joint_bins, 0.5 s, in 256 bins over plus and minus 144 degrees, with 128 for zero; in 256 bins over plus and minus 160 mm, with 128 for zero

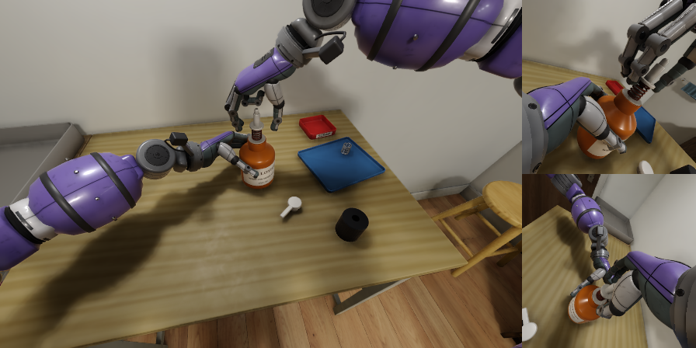R joints 133 49 -93 99 112 -60 -23, 529 -103 169, 1 0 -100, 33 94 0, 57, tips 15 11 125, 24 83 126, 6 82 125, -10 41 66. L joints 93 31 -78 88 116 -23 21, 536 -103 68, -36 -84 -40, -92 40 -1, 79, tips 16 6 125, 22 -87 126, 5 -88 126, -12 -87 122. Torso joints 353. Base. Head -15 48. Camera 183 -20 410, 64 -17 -74, -26 -97 0

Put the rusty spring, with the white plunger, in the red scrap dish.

126 128 128 128 127 129 128 116 128 133 128 128 121 128 129 121 128 128 128 128 128 128 128 128 128 128 128 170 128 128 128 128 128 128 128 128 128 128 128 128 128 128 128 128 128 128
